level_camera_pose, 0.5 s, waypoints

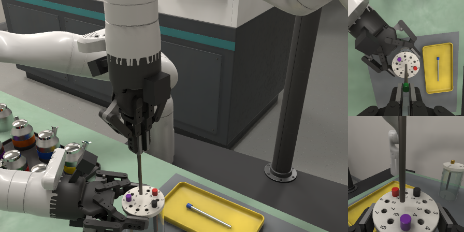R -60 484 505, 99 17 1, 1 0 -100, 74. L -56 340 506, 0 100 0, 66 0 75, 8. Camera 1431, 0 51 86, 100 0 0
R485621376599517501501500400074 L486585377500600500566500575008

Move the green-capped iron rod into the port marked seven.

R485621376598518501501499400055 L485587382500600500566500575000
